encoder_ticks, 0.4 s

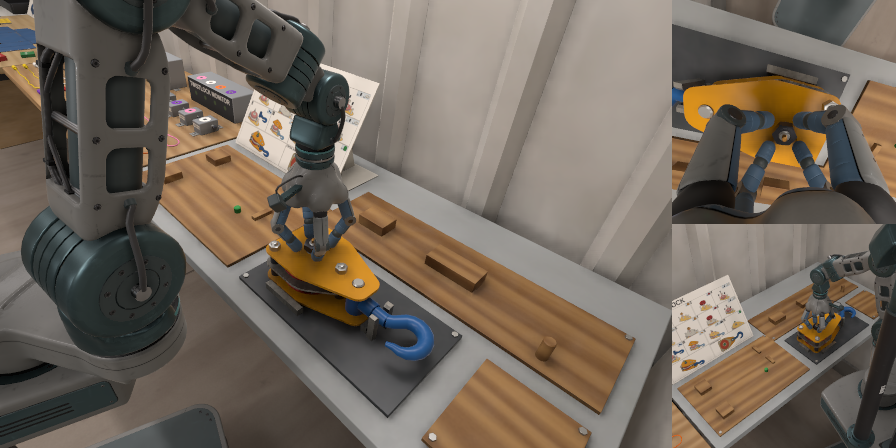R joints 40 -65 9 122 0 49 -52, 473 28 96, 0 0 -100, 21 98 0, 42, tips 0 -31 157, 30 0 157, 0 30 157, -31 0 158. Torso joints 580. Base. Camera 252 -461 540, 38 70 -60, 90 -44 5
2502,1306,2148,3436,2050,2607,1451,42,0,-31,157,30,0,157,0,30,157,-31,0,158,580,0,0,2048

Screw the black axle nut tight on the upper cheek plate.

2532,1271,2162,3416,2049,2613,845,42,0,-31,157,30,0,157,0,30,157,-31,0,158,580,0,0,2048
